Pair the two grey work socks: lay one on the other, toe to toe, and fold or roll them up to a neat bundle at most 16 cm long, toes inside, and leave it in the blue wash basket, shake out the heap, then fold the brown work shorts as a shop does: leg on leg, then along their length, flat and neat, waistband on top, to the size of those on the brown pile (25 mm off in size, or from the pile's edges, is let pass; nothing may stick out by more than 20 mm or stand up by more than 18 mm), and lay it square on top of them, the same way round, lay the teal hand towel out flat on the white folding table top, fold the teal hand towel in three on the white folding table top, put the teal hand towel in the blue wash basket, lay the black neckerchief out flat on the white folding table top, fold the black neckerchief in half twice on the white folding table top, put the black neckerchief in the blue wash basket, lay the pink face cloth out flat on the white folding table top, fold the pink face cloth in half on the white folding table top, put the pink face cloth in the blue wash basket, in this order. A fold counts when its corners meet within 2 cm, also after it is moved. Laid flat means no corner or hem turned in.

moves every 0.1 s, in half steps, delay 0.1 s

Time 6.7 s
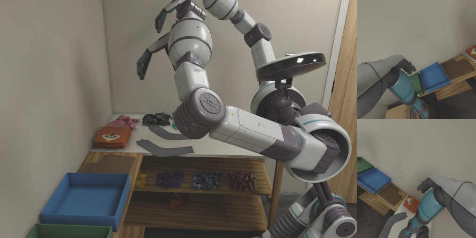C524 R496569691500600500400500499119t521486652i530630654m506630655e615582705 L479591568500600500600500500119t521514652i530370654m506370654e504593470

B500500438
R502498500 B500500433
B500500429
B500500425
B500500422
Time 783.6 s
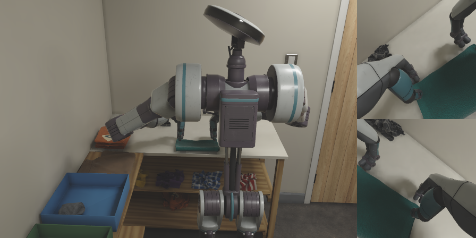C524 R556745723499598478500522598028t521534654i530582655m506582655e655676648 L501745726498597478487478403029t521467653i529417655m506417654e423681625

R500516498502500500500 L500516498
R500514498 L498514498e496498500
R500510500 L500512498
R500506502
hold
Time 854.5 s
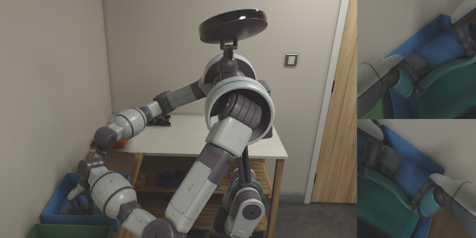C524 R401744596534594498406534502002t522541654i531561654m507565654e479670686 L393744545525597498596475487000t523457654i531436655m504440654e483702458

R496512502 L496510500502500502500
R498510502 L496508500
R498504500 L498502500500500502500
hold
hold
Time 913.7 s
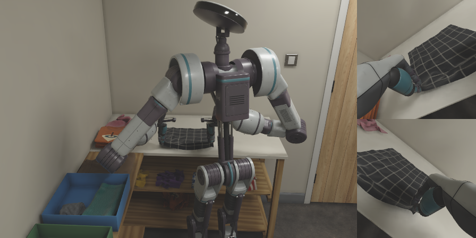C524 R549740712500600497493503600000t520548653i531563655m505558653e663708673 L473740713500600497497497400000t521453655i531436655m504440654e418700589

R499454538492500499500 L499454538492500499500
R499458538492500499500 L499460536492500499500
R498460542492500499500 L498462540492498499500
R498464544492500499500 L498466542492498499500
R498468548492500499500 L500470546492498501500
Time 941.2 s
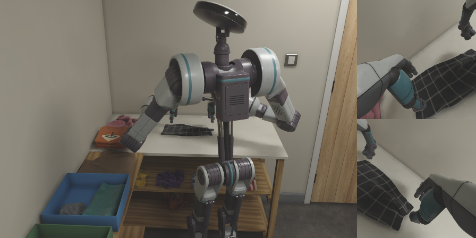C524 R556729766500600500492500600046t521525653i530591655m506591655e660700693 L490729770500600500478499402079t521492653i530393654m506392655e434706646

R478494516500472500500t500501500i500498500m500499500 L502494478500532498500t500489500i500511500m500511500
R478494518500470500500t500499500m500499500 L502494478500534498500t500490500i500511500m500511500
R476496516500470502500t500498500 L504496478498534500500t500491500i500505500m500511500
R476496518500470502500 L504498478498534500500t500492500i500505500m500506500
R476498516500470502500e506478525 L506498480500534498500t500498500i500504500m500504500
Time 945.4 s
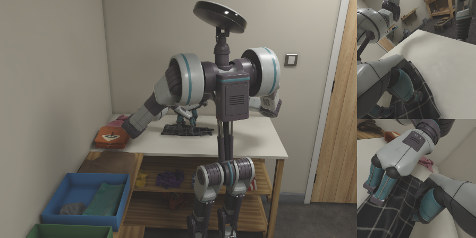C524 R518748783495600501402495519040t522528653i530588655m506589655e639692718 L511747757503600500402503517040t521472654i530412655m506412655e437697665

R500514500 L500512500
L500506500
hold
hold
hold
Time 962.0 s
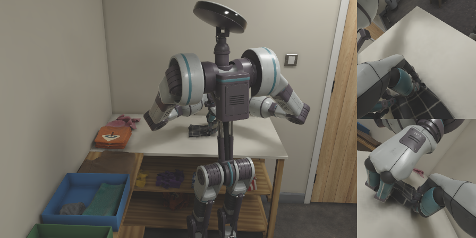C524 R558746781463593505408463513000t520549652i533563654m507564654e672690693 L554746754463593505408463513000t522445650i531429655m506435653e465695687

R504504500 L506506499
R510506499500498502500t504520492i496488494m500495496 L512508499t502487494i499515494m500503498
R512508497t502500498i497505499m499509499 L516510497t500506500i499500498m500491500
R512508497t502484501i499518501m500513499 L516508499t499522503i499488500m500482501
Rt502480502i499521500m500519501 L510506499t500525503i499485500m500483501
R502502498t501482502i498518500 L504502500t500520502m500488501
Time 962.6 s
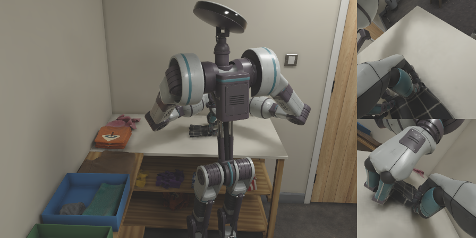C524 R560748780462592505408462512012t521542652i531574654m506574653e673691691 L557748753463593505408463513015t522457652i530423654m506422654e468696687

Rt500493501i498508500 Lt500508501i500495501m500496501
Ri499502500 Lt500501500
Li500501500
Ri500499500
hold
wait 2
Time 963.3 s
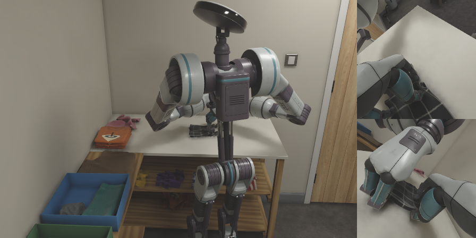C524 R560748780462593505408462512034t521530653i529585654m506586655e673691691 L557748753463593505408463513034t522469653i530415654m506415655e468696687

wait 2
R504494500500500498500 L504492500
R510486501t501501500 L510484499500500498500
R516474501500500498500 L516474499
R520468498498500496500 L518468498500500496500
R518460500499502494500t499500500e525464512 L514460499501500494500
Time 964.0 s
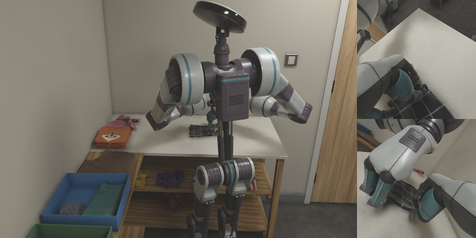C524 R563743780465593505407464512034t522531653i529585654m506586655e676687692 L560743753465593505407464513034t522469653i530415654m506415655e469695688

R510454503499502492500 L508454499499500492500
R502454504497500486500 L500452498497500486500
R496454504498498482500 L494452497498500482500
R492452505498500480500 L488454497496500480500
R488452503496500480500 L488454499496500478500
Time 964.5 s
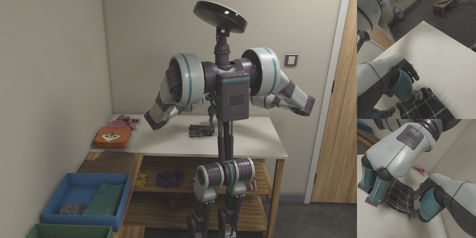C524 R564732781477597504404477513034t521531653i529585654m506586655e680678698 L560731753477597504404477513034t522469653i530415654m506415655e465695687

R488456505496500480500 L486458499496500480500
R488462505498500482500 L486466499497500484500
R488470503497500488500 L488474499499500488500
R490480503499500492500 L490482499499500492500
R494490501 L494490497
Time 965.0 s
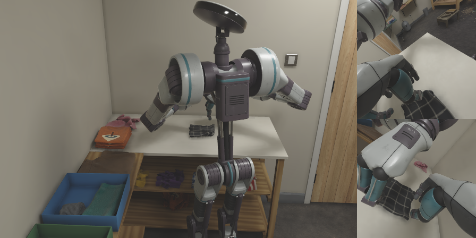C524 R562723781491600501401491514034t521531653i529585654m506586655e677674706 L558723752491600502401491514034t522469653i530415654m506415655e460696684

R498496502500500498500 L498496500
hold
R500500500
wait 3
R500502498
hold
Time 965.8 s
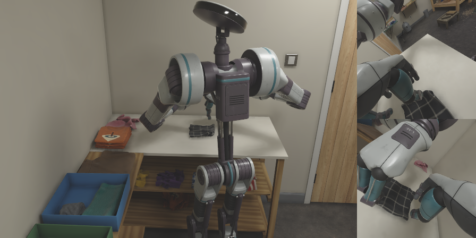C524 R562723782492600501401491514034t521531653i529585654m506586655e676673707 L558722752491600502401491514034t522469653i530415654m506415655e460696684

hold
hold
L486500501500498496500
L470500503499496490500
R498500500 L449502508499492486500
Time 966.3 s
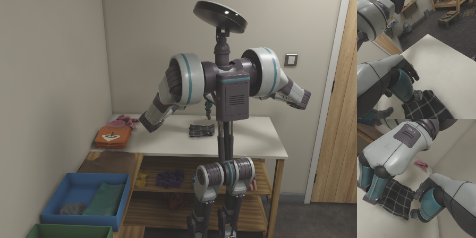C524 R562723781491600501401491514034t521531653i529585654m506586655e676673707 L555722752494600502401494512034t522469653i530415654m506415655e457696682

L435504512498490482500
L422506519498488478500
L415508525498486474500
L415512527498484472500
L421512529498484474500
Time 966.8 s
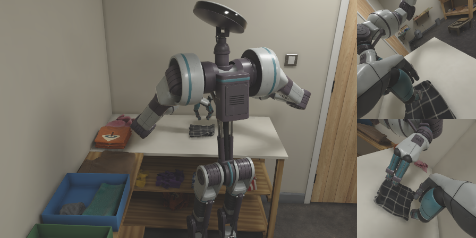C524 R562723781491600501401491514034t521531653i529585654m506586655e676673707 L537724757515599501401515501034t522469653i530415654m506415655e446700669

L427514534500484474500
L433514536500486474500
L436518539502486472500
L442520543504486472500
L445526549504486472500
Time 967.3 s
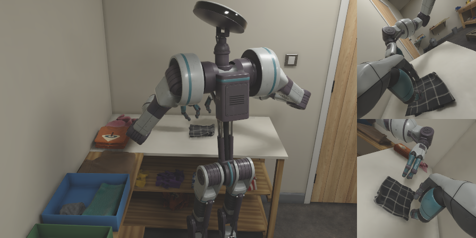C524 R562723781492600501401491514034t521531653i529585654m506586655e676673707 L520727767538592505408539489034t522469653i530415654m506415655e443704660

L449530556506486472500
L452534562506486472500
L458536567504488474500
L464534565504488476500
L473530560506490480500
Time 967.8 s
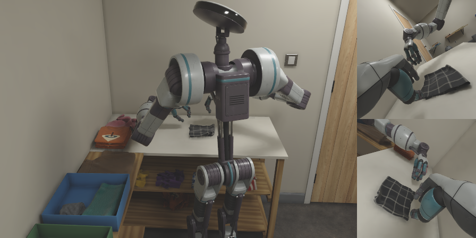C524 R562723781492600501401492514034t521531653i529585654m506586655e676673707 L509734783559580514423561481034t522469653i530415654m506415655e450706664

L482526545503492484500
L489516533503494490500
L494510518
hold
hold
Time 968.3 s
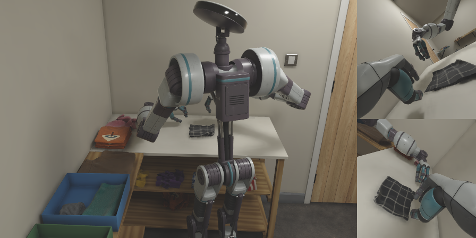C524 R562723781492600501401491514034t521531653i529585654m506586655e676673707 L506738791565574518429567480034t522469653i530415654m506415655e455705669

hold
R495500493500504500500t500502500i500499500m500498500
R489500485500510500500t500505500i500496500m500495500
R482500472500518500500
R477500464500524500500t500501500i501500500m500499500
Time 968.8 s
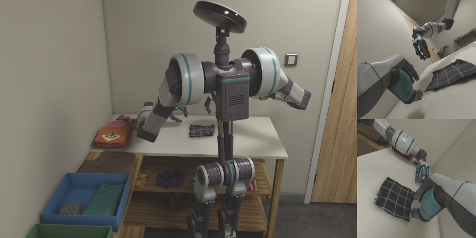C524 R560723779492600502403492521026t521535653i529582654m506581655e677674705 L506738791564574518429567480034t522469653i530415654m506415655e455705669

R470504455500528500500t501506498i500497499m500498499
R468506451500532500500t500501500i500499500m500499500
R466506453500534502500t500502500m500499500
R464506455500536502500t500506499i500497500m500498500
R464508455500536500500t500498500i500499500m499500500
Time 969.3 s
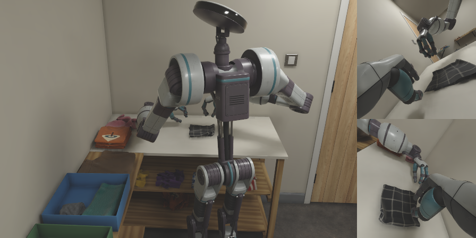C524 R552724767492600503412492548021t521539653i530580654m506580654e678679699 L506738791564574518429567480034t522469653i530415654m506415655e455705669

R464510457502534500500e478546476
R465510461502534500500m500501500
R465512463500534500500
R465512465500536500500
R465512467500536500500
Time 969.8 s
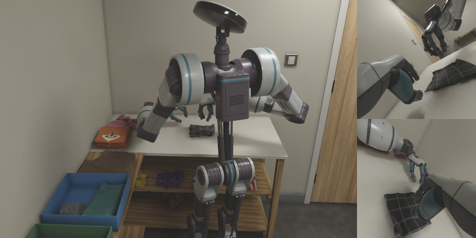C524 R543727757494600506432491572024t521536653i530580654m506580654e669693692 L506738791564574518429567480034t522469653i530415654m506415655e455705669

R467516469500534500500
R464518471500534498500
R466520473500534498500
R464522471500534498500
R464526473500534498500
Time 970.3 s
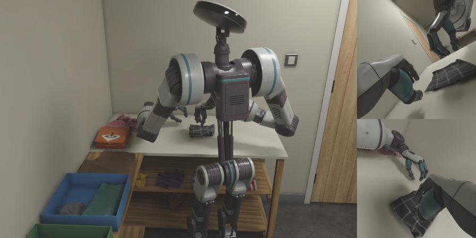C524 R534731750495600507457491590024t521535653i530580654m506580654e653709684 L506738791564574518429567480034t522469653i530415654m506415655e455705669

R464528475500536498500e424550469
R466530477500536498500e424546469
R466530479500534498500e424542469
R470530481500530498500e430538470
R473526486500526498500e440528475
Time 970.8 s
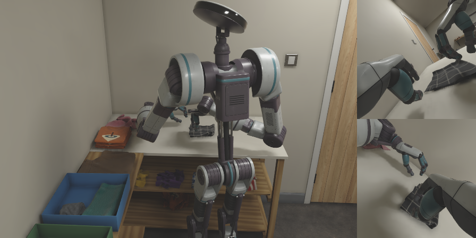C524 R526739744498600508487492599024t521535653i530580654m506580654e634721676 L506738791564574518429567480034t522469653i530415654m506415655e455705669

R479520490500520498500e453520482
R485514493500514498500e467512489
R492510495500508498500
hold
hold
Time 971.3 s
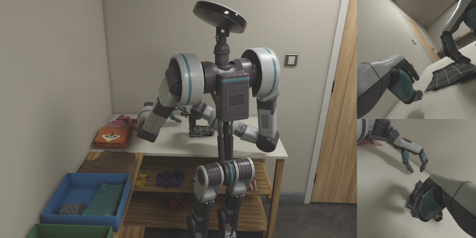C524 R522742743500600509498491600024t521535653i530580654m506580654e627724673 L506738791564574518429567480034t522469653i530415654m506415655e455705669

hold
hold
hold
R502500502
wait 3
R500504500
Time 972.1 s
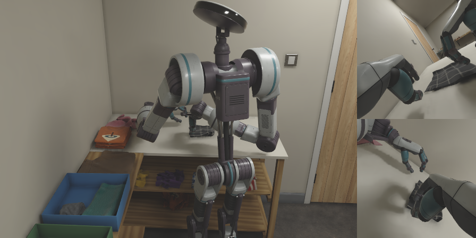C524 R523742743500600509498491600024t521535653i530580654m506580654e627724673 L506738791564574518429567480034t522469653i530415654m506415655e455705669

R502508500
R502514500498500502500
R502518500
R502522500498500500500
R502524498498500500500
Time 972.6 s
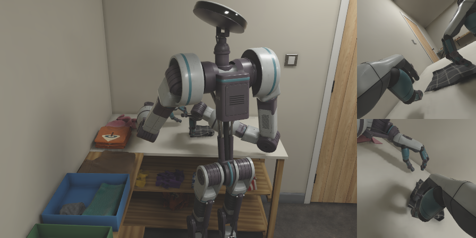C524 R523746743500600507498493600024t521535653i530580654m506580654e628724672 L506738791564574518429567480034t522469653i530415654m506415655e455705669

R502522498498500500500
R502520498498500500500
R502516500498500500500
R500512500
hold
